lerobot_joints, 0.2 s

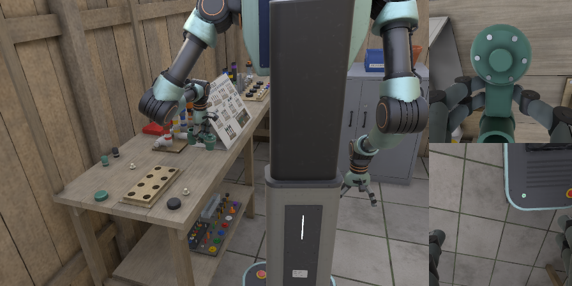R joints -40 0 92 0 -52 -90, 119 -236 685, 0 0 -100, 0 100 0, 126, tips 0 -75 146, 12 74 147, -12 74 147. L joints -27 35 120 23 -81 -4, 320 369 888, 16 9 -98, -92 37 -11, 23, tips 0 19 145, 12 -21 146, -12 -21 146. Torso joints 853. Base. Camera -893 129 1451, 89 13 -43, 11 -99 -8
{"right_j1.pos": -39.8, "right_j2.pos": -0.2, "right_j3.pos": 91.9, "right_j4.pos": 0.0, "right_j5.pos": -52.0, "right_j6.pos": -90.2, "right_grip.pos": 100, "right_thumb_x.pos": 0.0, "right_thumb_y.pos": -74.9, "right_thumb_z.pos": 145.6, "right_index_x.pos": 11.5, "right_index_y.pos": 73.6, "right_index_z.pos": 146.7, "right_middle_x.pos": -11.5, "right_middle_y.pos": 73.6, "right_middle_z.pos": 146.7, "left_j1.pos": -27.0, "left_j2.pos": 35.0, "left_j3.pos": 119.5, "left_j4.pos": 23.0, "left_j5.pos": -80.9, "left_j6.pos": -4.5, "left_grip.pos": 18, "left_thumb_x.pos": 0.0, "left_thumb_y.pos": 19.1, "left_thumb_z.pos": 144.7, "left_index_x.pos": 11.5, "left_index_y.pos": -21.3, "left_index_z.pos": 146.3, "left_middle_x.pos": -11.5, "left_middle_y.pos": -21.3, "left_middle_z.pos": 146.3, "t1.pos": 853.4, "forward.pos": 0.0, "left.pos": 0.0, "turn_left.pos": 0.0}

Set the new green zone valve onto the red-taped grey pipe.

{"right_j1.pos": -39.6, "right_j2.pos": -0.2, "right_j3.pos": 91.8, "right_j4.pos": 0.0, "right_j5.pos": -52.2, "right_j6.pos": -90.2, "right_grip.pos": 100, "right_thumb_x.pos": 0.0, "right_thumb_y.pos": -74.9, "right_thumb_z.pos": 145.6, "right_index_x.pos": 11.5, "right_index_y.pos": 73.6, "right_index_z.pos": 146.8, "right_middle_x.pos": -11.5, "right_middle_y.pos": 73.6, "right_middle_z.pos": 146.7, "left_j1.pos": -31.9, "left_j2.pos": 47.6, "left_j3.pos": 123.7, "left_j4.pos": 29.8, "left_j5.pos": -76.9, "left_j6.pos": -11.4, "left_grip.pos": 7, "left_thumb_x.pos": 0.0, "left_thumb_y.pos": -15.2, "left_thumb_z.pos": 125.4, "left_index_x.pos": 11.5, "left_index_y.pos": 5.7, "left_index_z.pos": 134.3, "left_middle_x.pos": -11.5, "left_middle_y.pos": 7.5, "left_middle_z.pos": 134.3, "t1.pos": 853.5, "forward.pos": -0.2, "left.pos": 0.0, "turn_left.pos": 0.0}
